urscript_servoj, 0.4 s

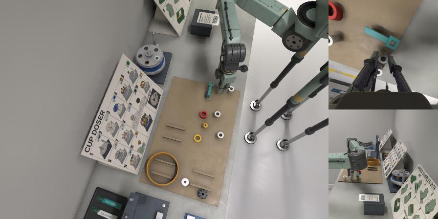R joints 27 100 -80 133 104 -91 82, 481 225 56, 0 0 -100, 43 -90 0, 25. Torso joints 605. Base. Camera 537 753 961, 17 -35 -92, -95 -29 -7
servoj([0.4667, 1.7390, -1.3932, 2.3294, 1.8142, -1.5821, 1.4359])
rq_move(203)
set_torso([0.605])
set_base([0.000, 0.000, 0.0000])

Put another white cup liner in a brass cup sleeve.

servoj([0.4699, 1.7663, -1.3180, 2.2939, 1.8841, -1.6263, 1.4145])
rq_move(223)
set_base([0.000, 0.000, 0.0001])
